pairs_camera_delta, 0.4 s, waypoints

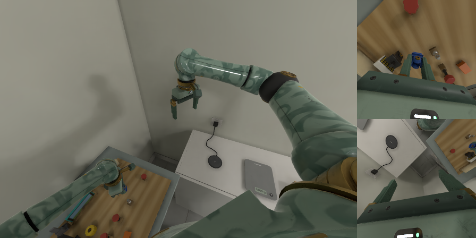R 31 -37 548, 1 75 67, -79 41 -45, 110. L -283 354 605, 0 74 67, 40 61 -68, 24. Base. Camera 1606, 0 -74 -67

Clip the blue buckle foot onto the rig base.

R: position x=+0 y=+0 z=+0 | L: position x=+0 y=-17 z=-16 rotation rx=-0.2 ry=+0.0 rz=+0.0 grip=-24 | base forward=+0 left=+0 turn_left=+0.0
